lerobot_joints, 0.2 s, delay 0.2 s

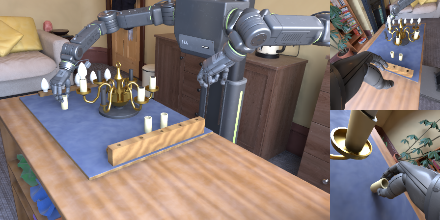R joints 74 55 -93 83 77 -35 9, 603 -281 59, 0 1 -100, 91 41 1, 22, tips 12 19 104, 20 54 106, 5 54 106, -8 34 55, -17 33 50. L joints 131 83 -129 108 -53 73 160, 396 313 250, -40 -17 -90, -65 74 14, 37, tips 12 -14 105, 20 -64 106, 5 -64 106, -9 -34 55, -18 -33 50. Torso joints 705. Base. Camera 1094 820 521, -64 -65 -40, -73 69 4
{"right_j1.pos": 73.9, "right_j2.pos": 54.9, "right_j3.pos": -93.5, "right_j4.pos": 82.9, "right_j5.pos": 77.1, "right_j6.pos": -35.2, "right_j7.pos": 8.8, "right_grip.pos": 27, "right_thumb_x.pos": 12.2, "right_thumb_y.pos": 19.4, "right_thumb_z.pos": 104.4, "right_index_x.pos": 20.0, "right_index_y.pos": 54.1, "right_index_z.pos": 105.8, "right_middle_x.pos": 5.2, "right_middle_y.pos": 53.5, "right_middle_z.pos": 105.6, "right_ring_x.pos": -8.2, "right_ring_y.pos": 33.8, "right_ring_z.pos": 55.4, "right_little_x.pos": -17.4, "right_little_y.pos": 32.7, "right_little_z.pos": 49.7, "left_j1.pos": 131.3, "left_j2.pos": 82.6, "left_j3.pos": -128.6, "left_j4.pos": 107.6, "left_j5.pos": -52.7, "left_j6.pos": 73.0, "left_j7.pos": 159.7, "left_grip.pos": 46, "left_thumb_x.pos": 12.0, "left_thumb_y.pos": -14.4, "left_thumb_z.pos": 105.0, "left_index_x.pos": 19.7, "left_index_y.pos": -64.1, "left_index_z.pos": 105.6, "left_middle_x.pos": 4.7, "left_middle_y.pos": -64.0, "left_middle_z.pos": 105.6, "left_ring_x.pos": -8.5, "left_ring_y.pos": -33.8, "left_ring_z.pos": 55.2, "left_little_x.pos": -18.4, "left_little_y.pos": -33.1, "left_little_z.pos": 49.8, "t1.pos": 704.5, "forward.pos": 0.0, "left.pos": 0.0, "turn_left.pos": 0.0}

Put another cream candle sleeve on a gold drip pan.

{"right_j1.pos": 74.8, "right_j2.pos": 55.4, "right_j3.pos": -93.1, "right_j4.pos": 83.8, "right_j5.pos": 77.3, "right_j6.pos": -36.4, "right_j7.pos": 9.0, "right_grip.pos": 7, "right_thumb_x.pos": 13.2, "right_thumb_y.pos": 31.8, "right_thumb_z.pos": 101.5, "right_index_x.pos": 19.2, "right_index_y.pos": 47.6, "right_index_z.pos": 104.1, "right_middle_x.pos": 5.2, "right_middle_y.pos": 50.0, "right_middle_z.pos": 103.2, "right_ring_x.pos": -8.2, "right_ring_y.pos": 33.8, "right_ring_z.pos": 52.0, "right_little_x.pos": -17.6, "right_little_y.pos": 32.7, "right_little_z.pos": 46.3, "left_j1.pos": 131.3, "left_j2.pos": 82.7, "left_j3.pos": -128.6, "left_j4.pos": 107.6, "left_j5.pos": -52.7, "left_j6.pos": 73.0, "left_j7.pos": 159.7, "left_grip.pos": 46, "left_thumb_x.pos": 12.1, "left_thumb_y.pos": -14.3, "left_thumb_z.pos": 105.0, "left_index_x.pos": 19.7, "left_index_y.pos": -64.1, "left_index_z.pos": 105.5, "left_middle_x.pos": 4.7, "left_middle_y.pos": -64.1, "left_middle_z.pos": 105.6, "left_ring_x.pos": -8.6, "left_ring_y.pos": -33.3, "left_ring_z.pos": 54.6, "left_little_x.pos": -18.2, "left_little_y.pos": -33.0, "left_little_z.pos": 49.8, "t1.pos": 704.6, "forward.pos": 0.2, "left.pos": 0.1, "turn_left.pos": 0.0}
